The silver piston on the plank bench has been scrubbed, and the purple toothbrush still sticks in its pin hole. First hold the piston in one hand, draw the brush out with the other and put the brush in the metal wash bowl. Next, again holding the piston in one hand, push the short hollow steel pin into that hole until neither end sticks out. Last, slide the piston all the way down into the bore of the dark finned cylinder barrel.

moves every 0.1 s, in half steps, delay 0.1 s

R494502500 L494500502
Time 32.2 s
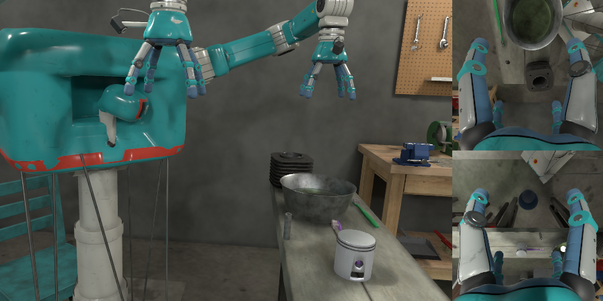C513 R470510406500600500576500565126t500427623i572500623m500572623r428500623e411473360 L560511475501600500425501434126t500573623i573500623m500427623r427500623e534471541

L495500497
L499500490
L505500475499500498500
L510500459499500496500
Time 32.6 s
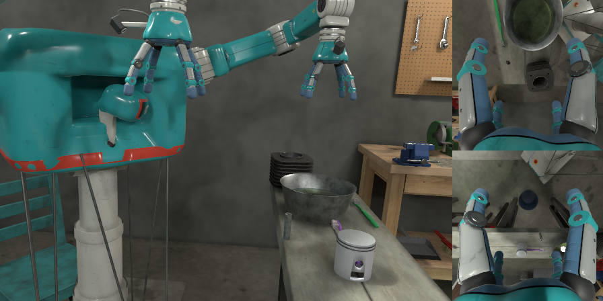C513 R470510406499600500576500566126t500427623i572500623m500572623r428500623e411473360 L561511472502600500424501434126t500573623i573500623m500427623r427500623e535470538

L513502443499500496500
L515504428497500497500
L517508415496500495500
L515512403496502495500
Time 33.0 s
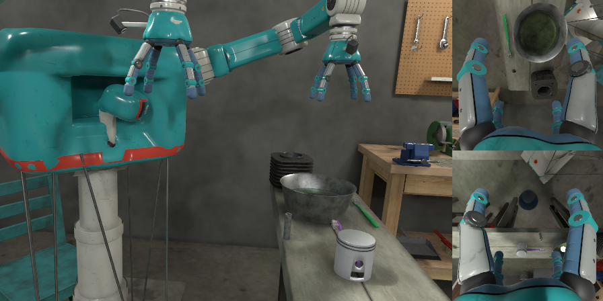C513 R470510406499600500576500566126t500427623i572500623m500572623r428500623e411473360 L565512457504600499425502434126t500573623i573500623m500427623r427500623e540470525

L510516392494502495500
L503522384
L496528382495500497500e513532395
L487534380495500497500e505538398
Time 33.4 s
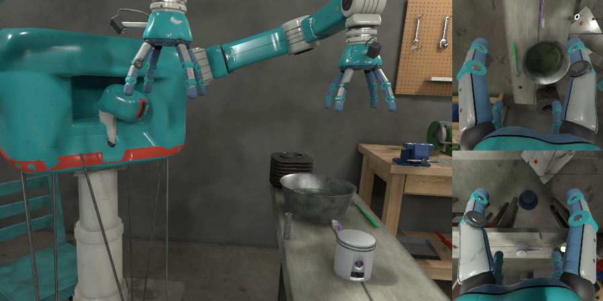C513 R470510406499600500576500566126t500427623i572500623m500572623r428500623e411473360 L568517433506600496424502435126t500573623i573500623m500427623r427500623e543473503

L480540383495500497500e497538398
L471542388496500499500e490540402
L465546396e482540411
L462546407496500499500e481540420
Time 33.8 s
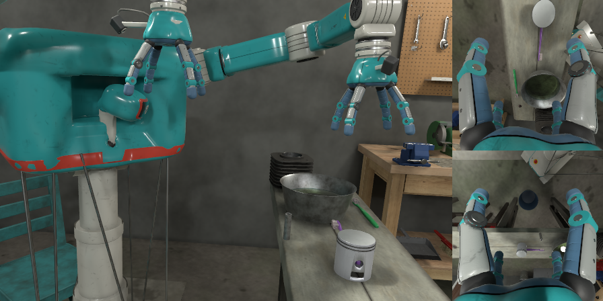C513 R470510406499600500576500566126t500427623i572500623m500572623r428500623e411473360 L563526408507600493424501435126t500573623i573500623m500427623r427500623e540479481

L459544418e480542429
L462538434498500501500
L465534448
L471526463498500501500
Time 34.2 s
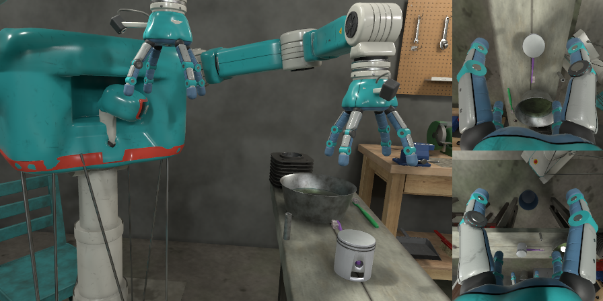C513 R470510406499600500576500566126t500427623i572500623m500572623r428500623e411473360 L556534393506599492424500435126t500573623i573500623m500427623r427500623e534485467

L478518476
L486510488
hold
hold
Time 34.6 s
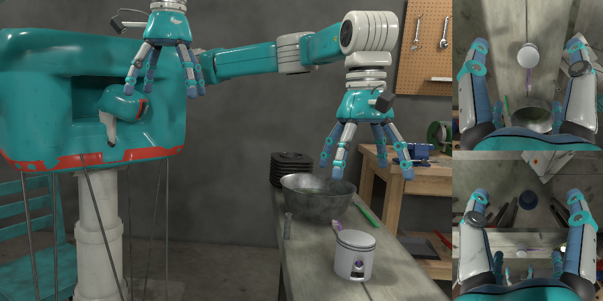C513 R470510406499600500576500566126t500427623i572500623m500572623r428500623e411473360 L554537389506599491424499435126t500573623i573500623m500427623r427500623e533487463

hold
hold
hold
L492498502
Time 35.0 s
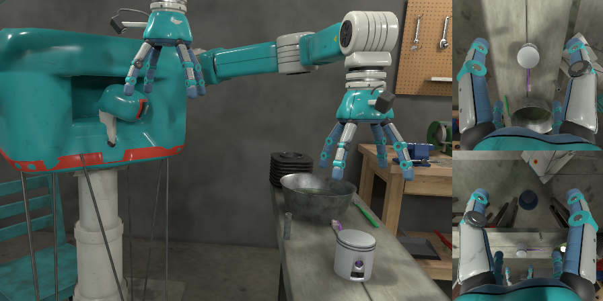C513 R470510406499600500576500566126t500427623i572500623m500572623r428500623e411473360 L554537389506599491424499435126t500573623i573500623m500427623r427500623e533487464

L490498503
hold
hold
hold
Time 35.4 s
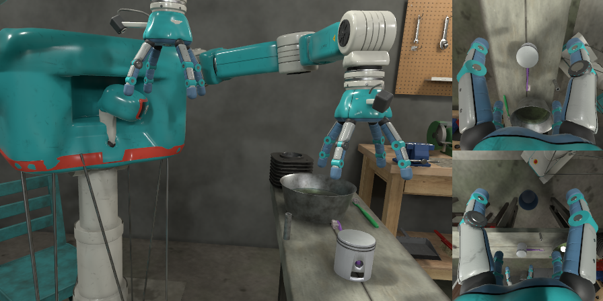C513 R470510406499600500576500566126t500427623i572500623m500572623r428500623e411473360 L553537390506599491424499435126t500573623i573500623m500427623r427500623e533487464

L496520501t500492500i491500500m500509500r509500500
L496540499t500488500i488500500m500512500r512500500
L496554499t500489500i489500500m500511500r511500500
L497556499t500491499i490500499m500510499r510500499
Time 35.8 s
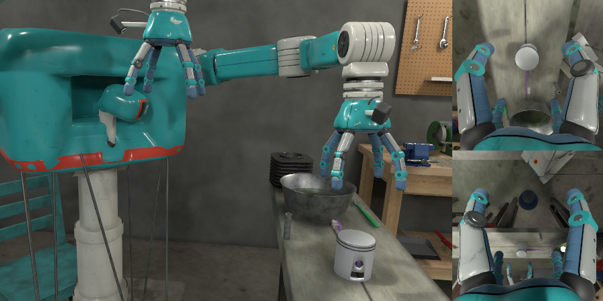C513 R470510406499600500576500566126t500427623i572500623m500572623r428500623e411473360 L553544389506599491424499435111t500562623i562500623m500438624r438500624e533490464

L497552499t500493500i496500500m500504500r504500500
L496538499i496500500m500504500r504500500
L494520502t500501501i493500501m500507501r507500501
Lt500488501i473500498m500527498r527500498
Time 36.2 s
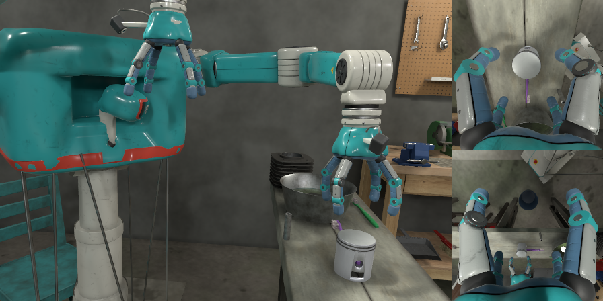C513 R470510406499600500576500566126t500427623i572500623m500572623r428500623e411473360 L554552389506599491424499435099t500556624i556500623m500444623r444500623e533495464

L496500501t500499500i499500500m500501500r501500500
Lt500490499i488500499m500512499r512500499
Lt500504499i512500500m500487500r487500500
hold
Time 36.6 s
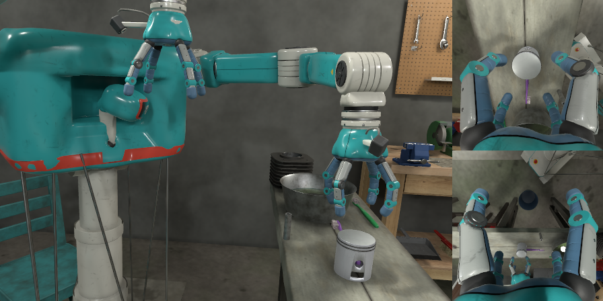C513 R470510406499600500576500566126t500427623i572500623m500572623r428500623e411473360 L554552389506599491424499435081t500549623i545500623m500455624r455500624e533495464

hold
hold
L496504501t500499500i500500499m500500499r500500499
L498522501t500492500i496500500m500504500r504500500
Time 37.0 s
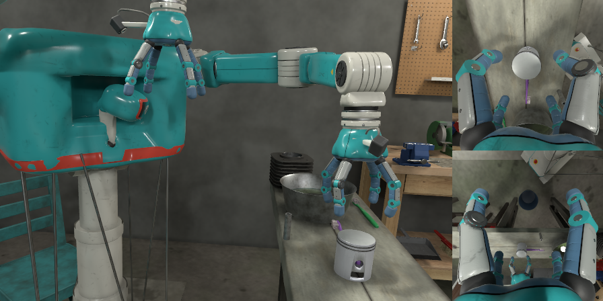C513 R470510406499600500576500566126t500427623i572500623m500572623r428500623e411473360 L554553389506599491424499435095t500554623i553500623m500446623r446500623e533495464

L500544500t500493500
L501558502t500495500i495500500m500505500r505500500
L503560501t500499500i495500500m500505500r505500500
L501556502i495500500m500505500r505500500
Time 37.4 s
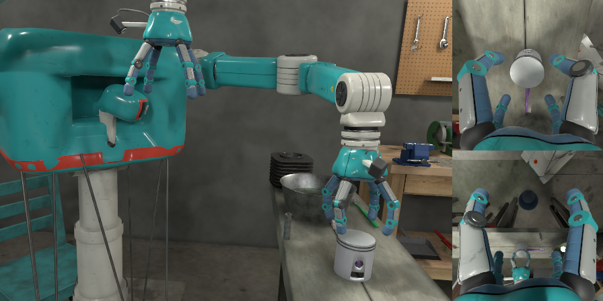C513 R470510406499600500576500566126t500427623i572500623m500572623r428500623e411473360 L555564389506599492424499435083t500547623i548500623m500451623r451500623e533501463

L500544500t500505500i495500500m500505500r505500500
L498526501i495500500m500505500r505500500
Li495500500m500505500r505500500
Li495500500m500505500r505500500
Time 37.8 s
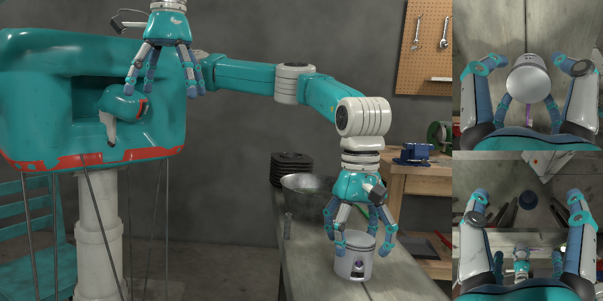C513 R470510406499600500576500566126t500427623i572500623m500572623r428500623e411473360 L556570389506599491424499435083t500552623i543500623m500456623r456500623e532504462

Li495500500m500505500r505500500
Li495500500m500505500r505500500
Li495500500m500505500r505500500
Li495500500m500505500r505500500
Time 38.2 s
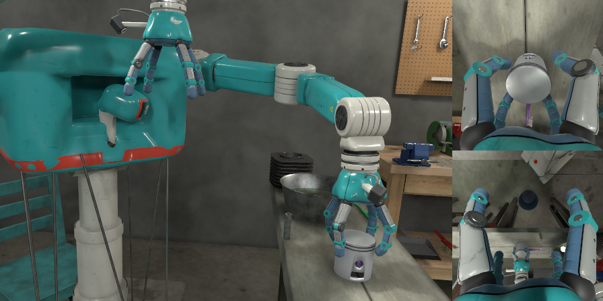C513 R470510406499600500576500566126t500427623i572500623m500572623r428500623e411473360 L555570389506599491424499435078t500552623i538500623m500461623r461500623e532504462

Li495500500m500505500r501500500
Li495500500m500505500r499500500
Lt500494500i493500499m500507499r507500499
Lt500480498i476500492m500523492r525500492
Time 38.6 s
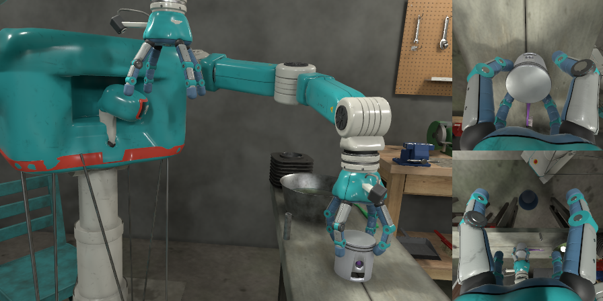C513 R470510406499600500576500566126t500427623i572500623m500572623r428500623e411473360 L556570389506599491424499435073t500551623i534500624m500465623r461500623e532504462

Lt500466492i461500479m500539479r542500479
Lt500462486i453500467m500544469r549500468
Lm500539472r548500468
Li456500470m500538475
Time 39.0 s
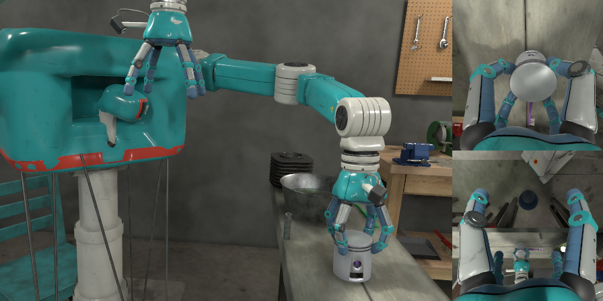C513 R470510406499600500576500566126t500427623i572500623m500572623r428500623e411473360 L556570389506599491424499435055t500542623i530500622m500474620r465500622e532504462

R496500499501500497500t500504500i496500500m500496500r504500500 L494494502i457500471
R498502492510506491500t500512500i488500500m500488500r512500500 L495470504
R501504485519512486500 L495440504
R505506475529518478500t500510499i489500499m500489499r511500499 L492412502501498502500
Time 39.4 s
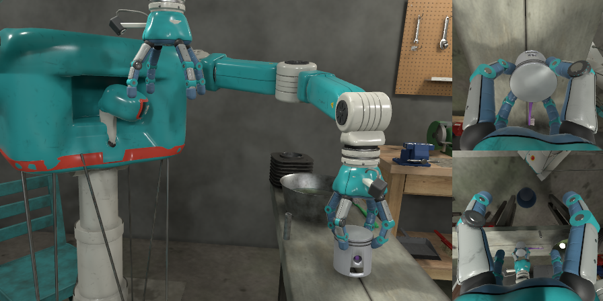C513 R471510404505600507578492562112t500437624i563500624m500563624r437500624e408476356 L556564389506599491424499435055t500542623i530500622m500474620r465500622e533501463

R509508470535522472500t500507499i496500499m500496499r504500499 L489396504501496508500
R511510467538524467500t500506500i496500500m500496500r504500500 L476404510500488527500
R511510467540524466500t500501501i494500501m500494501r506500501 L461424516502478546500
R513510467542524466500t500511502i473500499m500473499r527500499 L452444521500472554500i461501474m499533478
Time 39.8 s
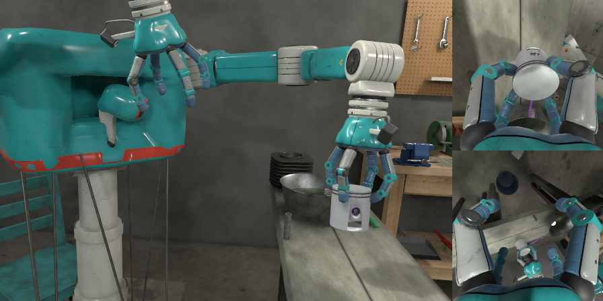C513 R475511398530590531582459541099t500444623i557500623m500557623r443500623e395488346 L551545391488599492432485428051t500546622i523500619m500481619r461500623e534493464

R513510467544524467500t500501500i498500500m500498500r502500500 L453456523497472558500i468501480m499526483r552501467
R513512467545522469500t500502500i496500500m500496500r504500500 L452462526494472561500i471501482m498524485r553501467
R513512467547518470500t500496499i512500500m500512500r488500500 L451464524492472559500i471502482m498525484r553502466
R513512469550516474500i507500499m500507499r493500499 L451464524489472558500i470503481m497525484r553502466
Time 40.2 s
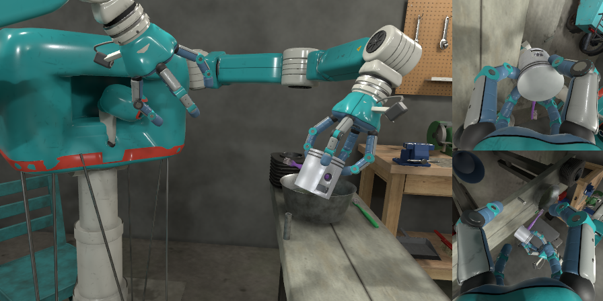C513 R479513391555566551573432509089t500447624i549500624m500549624r451500624e382506342 L540536395450584481461458418051t500546622i522500620m500481619r460500623e539497472

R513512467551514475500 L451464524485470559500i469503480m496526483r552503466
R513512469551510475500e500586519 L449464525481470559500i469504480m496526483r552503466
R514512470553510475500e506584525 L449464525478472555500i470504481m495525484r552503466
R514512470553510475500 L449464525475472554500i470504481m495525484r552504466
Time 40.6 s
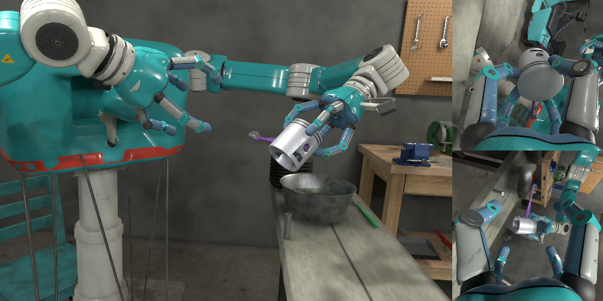C513 R484514384569532564559424474096t500445623i554500623m500554623r446500623e376526345 L529528400427553457501438422051t500546622i522500620m500481619r460500623e545507490

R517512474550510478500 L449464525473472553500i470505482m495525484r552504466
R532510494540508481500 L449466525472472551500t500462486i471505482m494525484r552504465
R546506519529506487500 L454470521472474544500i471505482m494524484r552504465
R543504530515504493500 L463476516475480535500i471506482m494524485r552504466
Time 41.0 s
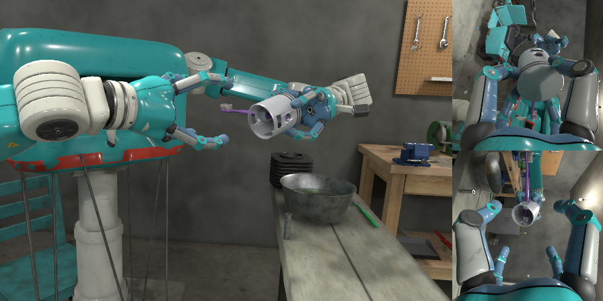C513 R491515383576502565547429448096t500445623i554500623m500554623r446500623e380541353 L519520404425514435540431440051t500546622i522500620m500481619r461500623e545520508

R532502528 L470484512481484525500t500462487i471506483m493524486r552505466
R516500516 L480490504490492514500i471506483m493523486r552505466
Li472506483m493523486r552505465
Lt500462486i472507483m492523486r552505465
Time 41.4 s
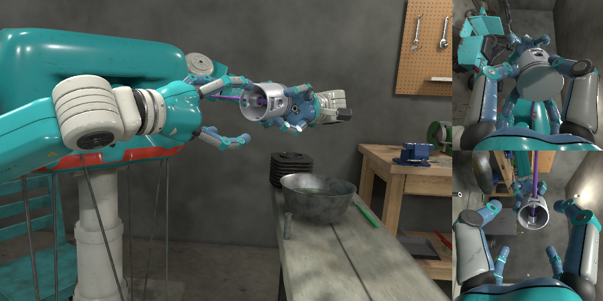C513 R497516387576501565546429446096t500445623i554500623m500554623r446500623e384542355 L516517405430499429552431449051t500546622i523500620m500481619r461500623e543527513

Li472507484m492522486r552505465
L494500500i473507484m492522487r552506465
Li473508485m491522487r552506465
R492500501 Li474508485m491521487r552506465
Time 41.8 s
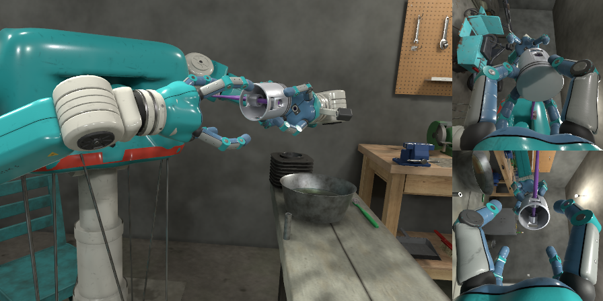C513 R497516387576501565546429446096t500445623i554500623m500554623r446500623e384542354 L516517405429499429552431449051t500545622i523500620m500481619r461500623e543527513

R490500501 L493500498i474508486m491521488r552506465
Li474509485m490520488r552506464
R494500500 Li475509486m490520488r552507464
Li475509487m490520489r551507465
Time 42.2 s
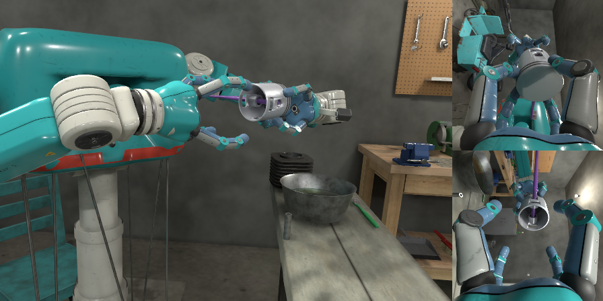C513 R496516387576501565546429446096t500445623i554500623m500554623r446500623e384542354 L516517405429499429552431449052t500545622i523500620m500481619r461500623e543527513

Li475510487m489519489r551507465
R501500504502498499500t500506500i494500500m500494500r506500500 Li476510487m489519489r551507464
R517496514503494497500 Li476510487m489519489r551507464
R533492525503490497500 Li476511488m488518490r551507465
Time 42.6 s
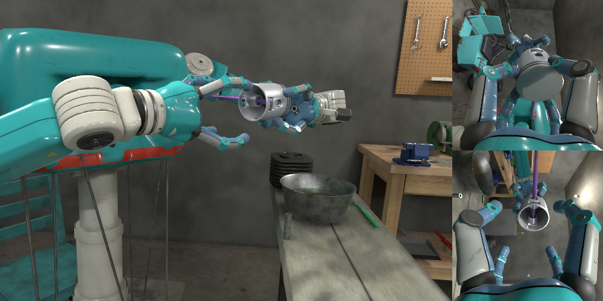C513 R498515388575499566547430446088t500449623i551500623m500551623r449500623e386542355 L515517405429499429552431449052t500545622i523500620m500481619r461500623e543527513

R544490534503488497500i495500500m500495500r505500500 Li476511487m488518490r551507464
R546490534503488495500i495500500m500495500r505500500 Li476511487m488518490r551507464
R539492530501490496500i495500500m500495500r505500500 Li476512487m488518490r551507464
R528494523501492497500t500502499i495500500m500495500r505500500 Li476512487m488518490r551507464
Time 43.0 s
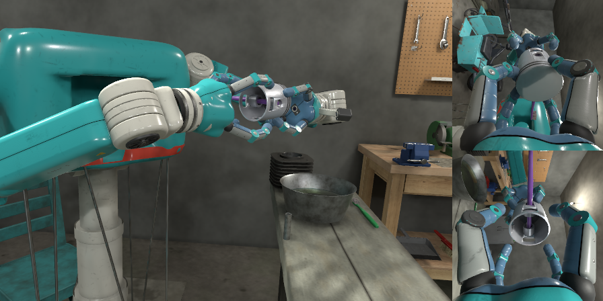C513 R508513395569496572549429450081t500451623i546500623m500546623r454500623e399540361 L516517405429499429552431449052t500545622i523500620m500480619r461500623e543527513

R512496511t500503499i495500500m500495500r505500500 Li476512487m488518490r551507464
R499498504t500504500i495500500m500495500r505500500 Li476512487m488518490r551507464
R494500500t500505500i495500500m500495500r505500500 Li476512487m488518490r551507464
Rt500505500i495500500m500495500r505500500 Li476512487m488518490r551507464
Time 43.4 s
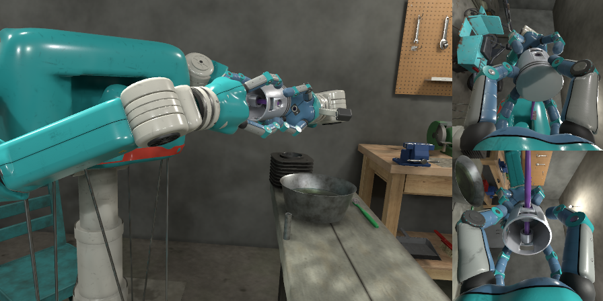C513 R510513397567496574550429450072t500455623i541500623m500541623r459500623e402540362 L516517405429499429552431449052t500545622i523500620m500480619r461500623e543527513

Rt500505500i495500500m500495500r505500500 Li476512487m488518490r551507464
Rt500505500i495500500m500495500r505500500 Li476512487m488518490r551507464
Rt500505500i501500500m500495500r505500500 Li476512487m488518490r551507464
Rt500505500i501500500m500495500r505500500 Li476512487m488518490r551507464
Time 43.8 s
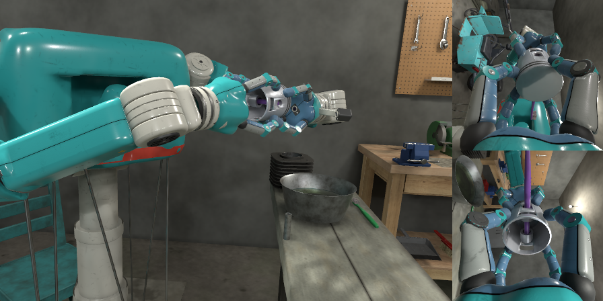C513 R510513397568496574550429450062t500461623i538500623m500535623r465500623e402540362 L516517405429499429552431449052t500545622i523500620m500480619r461500623e543527513

Rt500499500m500495500r505500500 Li476512487m488518490r551507464
Rt500501500i497500500m500498500r502500500 Li476512487m488518490r551507464
Rt500517496i474500493m500477492r523500492 Li476512487m488518490r551507464
Rt500532487i457500479m500461478r539500478 Li476512487m488518490r551507464
